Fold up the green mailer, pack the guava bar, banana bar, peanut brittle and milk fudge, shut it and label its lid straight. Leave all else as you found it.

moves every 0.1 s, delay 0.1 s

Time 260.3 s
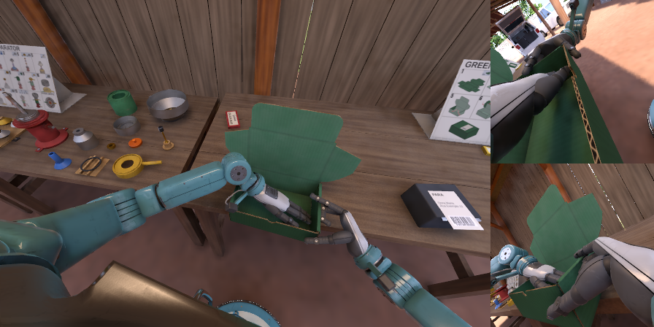C550 R545620304406515530525471592073t515487623i518607623m506544575e609593208 L523638310506599485401508512027t556396574i526357597m503353609e431596295 E520550

R493518499496500497500i497497501 Lm505485479
Ri493496501 Lm505485478
Rt499502501i490495501m500500499 Lm505485478
Ri489493502 Lm505485478
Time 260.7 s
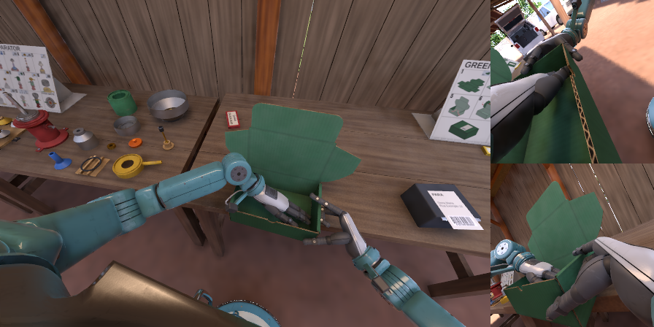C550 R545622304407519533526468591075t516486623i523609623m507543575e608594207 L523638310505599485401507512027t556396574i526357597m503351607e431596295 E520550

Ri488493502 Lm505485477
R494513499t499503501i487491502 Lm505485476
Rt499504501i486490502m500499498 Lm506485476
Ri486489502 Lm506485475
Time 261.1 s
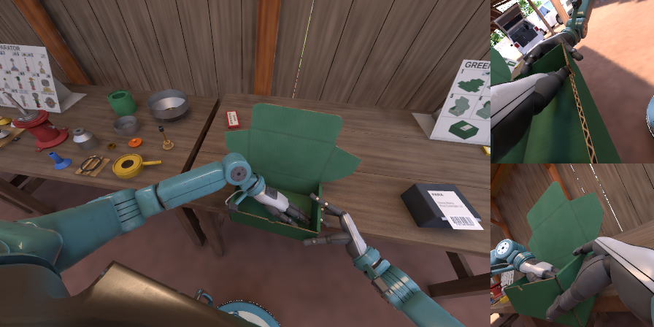C550 R545622304407519533526467591076t515486622i523610623m506544575e608594207 L522638310505599485401507512028t556396574i526357597m503350607e431596295 E520550

Rt499504501i485488502 Lm506486476
Ri485488502 Lm506487478
Rm499499499
Ri485488502 Lm506487480
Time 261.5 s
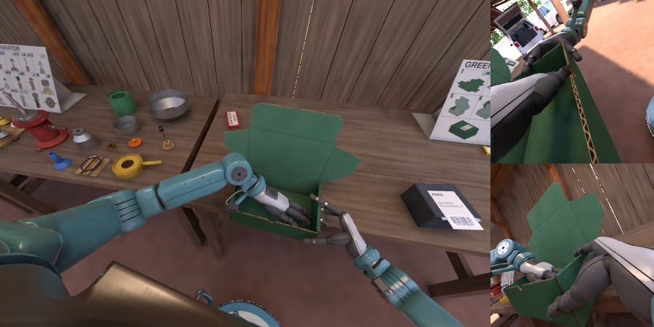C550 R545622304407519533526467591073t516488623i521608623m507544574e607594207 L523638310505599485401506512027t556396574i526357597m504351603e431596295 E520550

R494511498i484487502 Lm506487482
R494506498i484486502 Lm506485480
R494502498t499502500i484486501 Lm506482477
R494499499i486486501 Lm507482477
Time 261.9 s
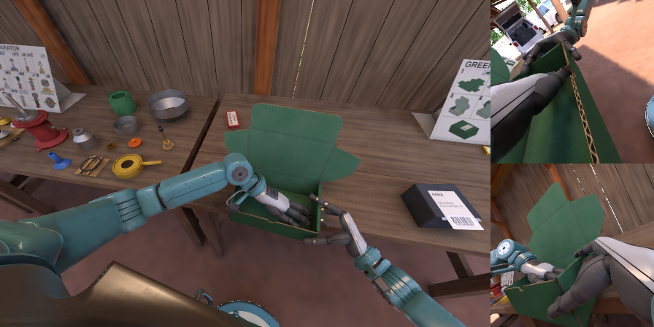C550 R545621304407519533525467591072t515488623i518607623m506543573e608593207 L523638310504599485401506512027t556396574i526357597m504351602e432596295 E520550

R494498501495498502500m499500501 L507496499500502498500m506484481
R495502507495496502500 L509495504500500498500m505484479
R496504513496495502500i493494500 L511495508500499498500m504485481
R497504515497495502500t501502500i493496500 L511495509500499498500m503486481
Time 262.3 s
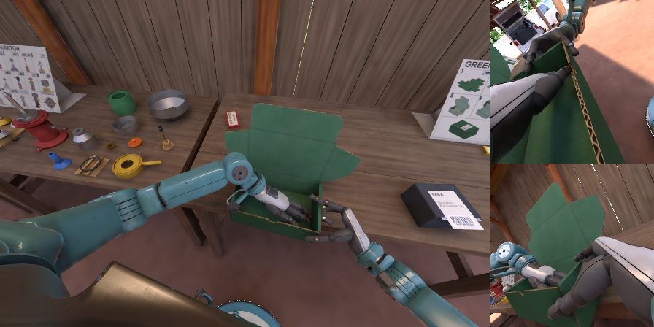C550 R546619305407520530524470592068t514488622i511600625m506542572e610592208 L523639311504599486401505510028t556396574i526357597m507349602e432596296 E520550

R495504511497495502500t502503500i494497499m499501502 L510495506500499498500m502486481
R493504506497497501500t502504500i494499499 L508495502m502486481
Rt502504501i495500499m499501503
Ri495502498m499502503 L506496498m502487482
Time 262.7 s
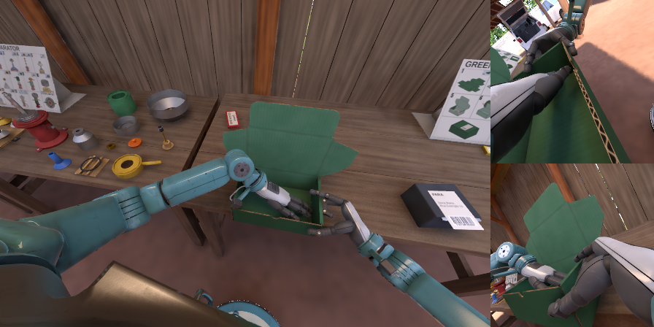C550 R547619309406519527521470593065t515491622i512599625m506542573e611590214 L524638314504599486400505507029t556396574i526357597m505349603e433595296 E520550

Ri496502498 Lm502486479
Ri496503499 Lm502485478
Ri496504499 L505496498m503486480
R491500500498499502500t500501500i497504498 L493494501500502499500
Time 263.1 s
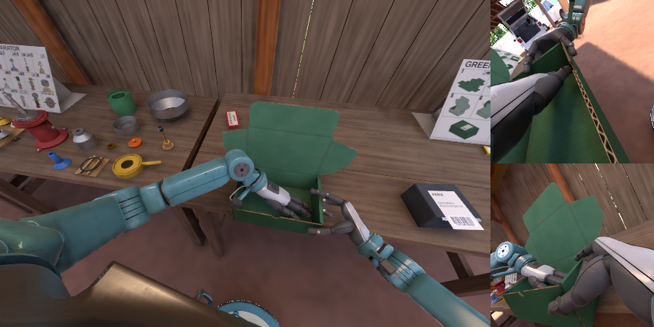C550 R547619309406520527521471593066t516493623i513602624m506544574e611590214 L524639314504599486400506507029t556396574i526357597m504348603e433595296 E520550

R492495499499500503500i497503498m500500502 L477491506501502500500m504486480
R495492499499502503500t499500500 L466487510502503505500m503488481
R499490499499502503500i499503499 L463485512503503511500
R502493499500501502500t499496500i503503499m500500499 L464484513504502514500m498506510
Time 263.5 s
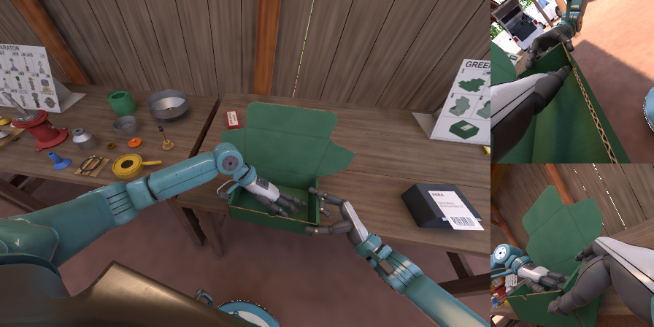C550 R545617309406517529523472593066t516493623i510603624m506544576e610591213 L513635317499599488400500510036t556396574i526357597m508334583e427593297 E520550

R502497500500502501500t499495500i504503500 L465485513505501514500m497508514
R503495496500510500500i504501500 L475495509503501510500m497510515
R505491491500521500500 L487508504m498506508
R507488488500528500500 L494516501
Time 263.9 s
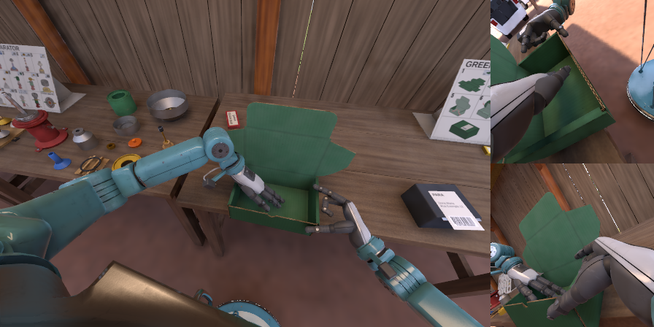C550 R546614308409516538533473590072t515488623i515606623m506544575e609592208 L501631321483598493402484511030t556396574i526357597m505345601e421587301 E520550

R509488487500530500500 L495518500m500501500
R510489488500530500500 L495518501m500501500
R510490489500530500500 L495520501m500499499
R508493493500521500500 L496518500m498500500
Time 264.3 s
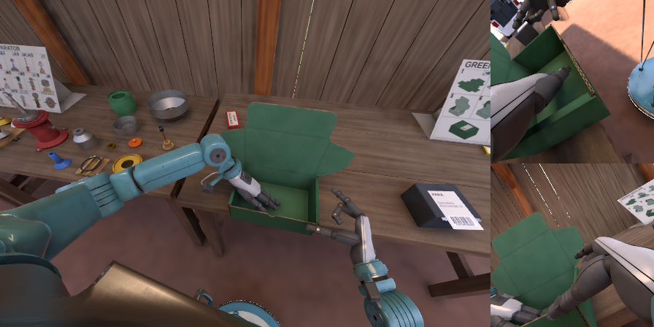C550 R550610305429516569564473572072t515488623i515606623m506544575e581605184 L499636322485599493402486511030t556396574i526357597m506346601e420588300 E520550

R504498497500509500500 L497514498
Lt499500500m496504504
Lm496504505
Lt499499500m495505506
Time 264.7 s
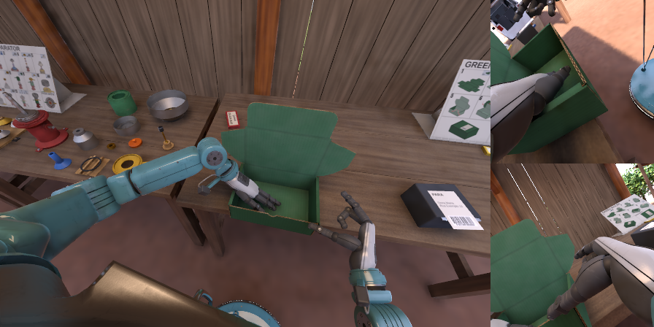C550 R553608303443516581576472559072t515488623i515606623m506544575e561607179 L499638323488599493401489511032t555396574i527356596m507341595e418589298 E520550

Lt502500500m495506506
Lt501500500m495506506
Ri501500501m500500504 Lt499500500m495507506
Ri503500501m499504522 Lt500500501i501501500m495506506
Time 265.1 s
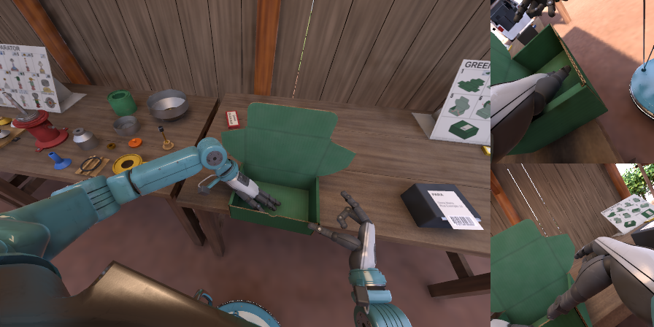C550 R553608303443516581576472559072t515488623i515606623m506544575e562607179 L499638323489599493401489511032t556396574i526356597m506342596e418589298 E520550

Ri505500501m498526543 Lt499500500
Rm499551544 Li501501501m495510510
Rm501552527 Lt501500500i501501501m495512512
Ri501500500m499539508 Lt499500500i501500501m495514514
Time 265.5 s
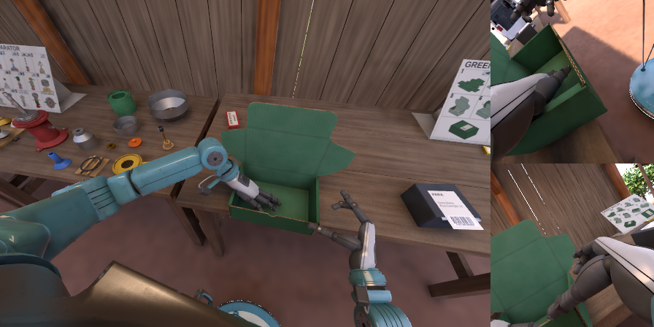C550 R553608303443516581576472559083t515488623i520605624m505566618e561607179 L499639322488599493401489511033t556397574i527356595m505341594e418589298 E520550

Rm500519500 Lt499500500i500502502m495511513
Li500502502m495511514
R503498503501499500500t500502501i501498501m500497500 L497509500i500502502m495512514
R514487511508492497500t500508502i500492501m500490500 Li500502503m495513515
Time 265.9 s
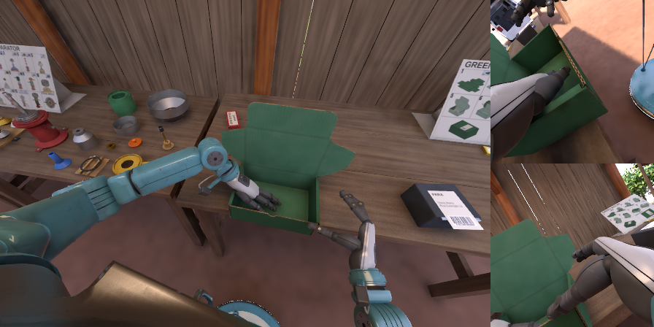C550 R553608303443516580576472559096t515488623i521603625m504606625e562607179 L499638322489599493401489512032t555396574i527357596m504342595e418589298 E520550

R527474520515484493500t500511501i500489500m500489500 Li500502503m496516517
R535467525516480491500t500513501i500490500m500489500e599478542 Li500501502m496514516
R535466525514480490500i500492499m500495500 Lt501500500m496516517
R530470522512483491500i500496500m500495500 Lm496516517
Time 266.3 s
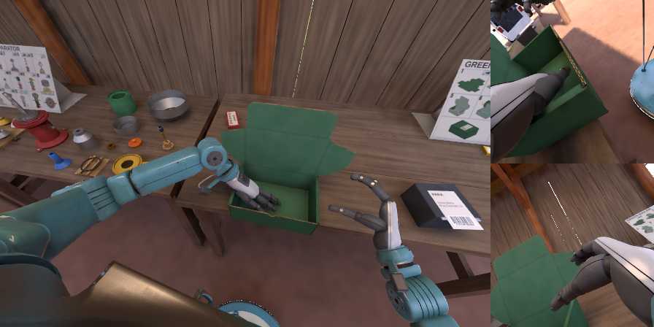C550 R563596311427507568557453567076t515501626i521591626m505592626e590603190 L499638322489599494401490512031t555396574i527357598m504343596e418589298 E520550

R525475520510487493500t500503498i500497500m500496500 Lt501500500i500502502
R519478518507489494500t500499500i500496500 Lt499500500i499503502m496516517
R515481518506490495500t501514500i500487499m500492499 Lm496516517
R513482520505490495500t501500500i501500500m499500500 Li500500499
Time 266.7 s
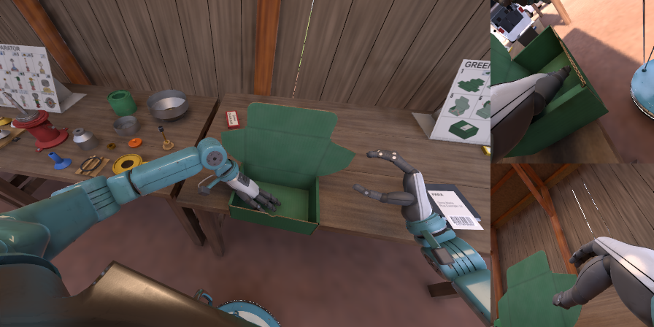C550 R572586317417507555540440569068t515504625i521587626m505588626e612589206 L499638322490599494401490512031t556396574i527358599m504343597e418589298 E520550

R511481523505489493500t501515499i500494500m500495499 Li500499498
R510475531504486491500t500495499i500507500m500503500 Lt501500500i500498498m496517517
R505471536504483490500 Li500499499m496518518
R488479530503488492500 Lm496519519
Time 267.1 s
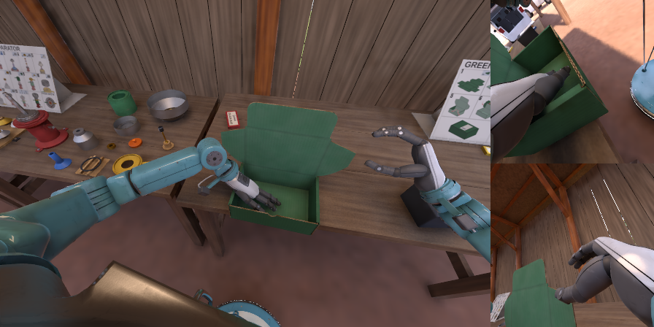C550 R576578326409512540522432570054t516514625i521581625m504584625e618580223 L499638323490599494401490512031t555396574i527358597m504343598e418589298 E520550

R469492519
R460499511 Li500499500m496520520
R458500510 Lm496521520
R458501511 Lm496520519
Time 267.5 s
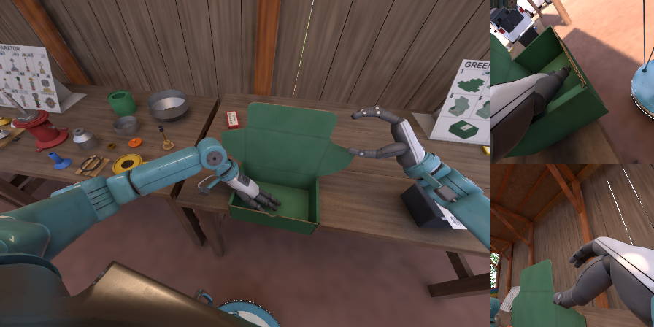C550 R563573335406518530509429569066t515506624i521587625m504587625e616577236 L499638323490599494401491512031t556396574i527356596m504344599e418589298 E520550

R461501511501500500500
R473502508511498497500 Lm496520519
R485504504522496493500 Lm496521519
R493504500527495491500
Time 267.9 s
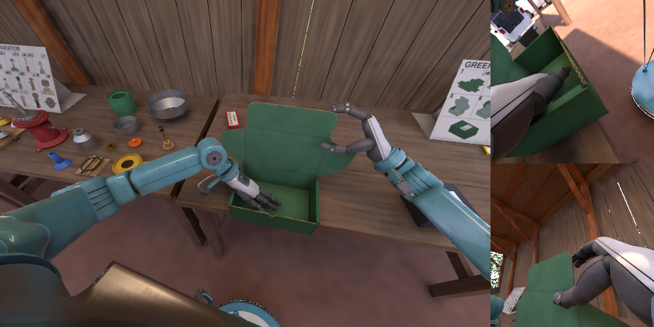C550 R549573339406517530505421561066t515506624i521587625m504587625e609581241 L499638323490599494401491512031t556396574i527356597m504344599e418589298 E520550

R495503497528495491500 Lm496522520
R497502494528495491500 Lm496523520
R498503492527495491500
R498505491527495490500
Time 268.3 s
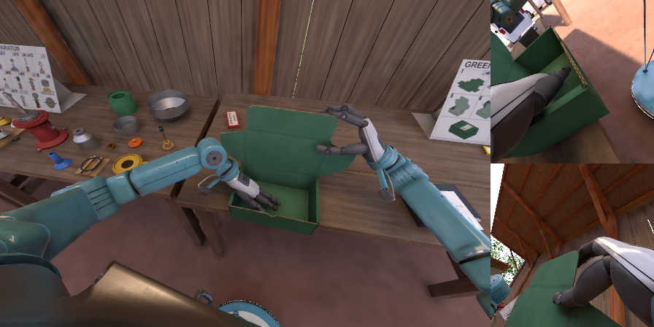C550 R547574337406517531490403524066t516506624i521587625m504587625e602583249 L499638323491599494401491512031t556396574i527356597m504345600e418589298 E520550

R498507491528495490500t498500500 Lm496524520
R498511492528494490500t496500500
R498515492527494490500t494499500 L495512500m496524520
R498521492526495491500t493497500i502497501
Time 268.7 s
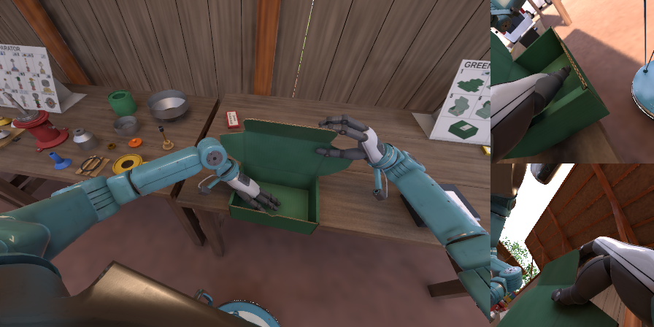C550 R546577332406517531477404484065t519509625i520590625m504587625e597581256 L500638323491599494401491512030t556396574i527356597m504346601e418589299 E520550

R498527493524496492500t493496500i502496501 Lm496524520
R498531496515497495500t493495499i502494501
R499533500504498498500i502492501
R500533502495500500500t495495499i502491501
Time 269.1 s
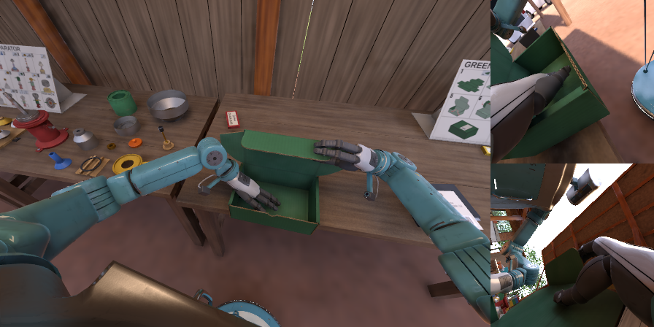C550 R546587329406516531471414457067t514508625i521592625m504587625e591579262 L500638323491599494401491512030t556396574i527356597m504346601e418589299 E520550

R500530504490502502500t497496499i501491500 Lm497525520
R500521503491502502500i501492500
R500508503496501500500t499500500i500497500m500497500
R500490502502499498500t502501500i500502500m500498500
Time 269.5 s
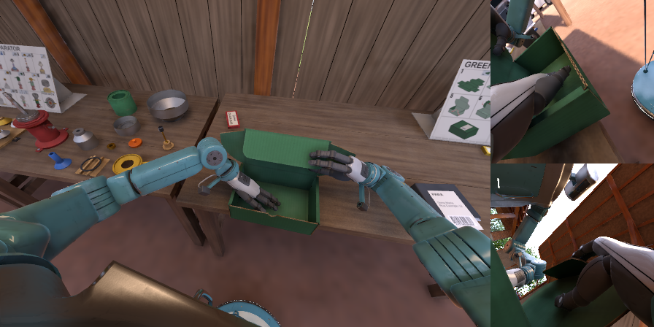C550 R546596329406516531473410466070t511504624i522586625m504591625e583579266 L500638323491599494401492512030t556396574i527356597m504346601e418589298 E520550

R500475501506499497500t503498501i499506500m500501500
R500467500t504496501i499506500m500503500
R501465503490502503500i499504500
R505467505477504507500i499502500
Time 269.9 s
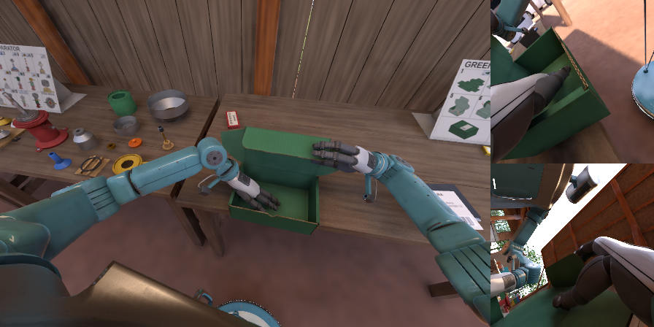C550 R546585329406517531471412462076t514501625i521592626m504592625e590580262 L500638323491599494401492512030t556396574i527356597m504347602e418589298 E520550

R517476503474505508500
R530485499479504507500 Lm496524520
R540494495487503505500
R539498494494501503500
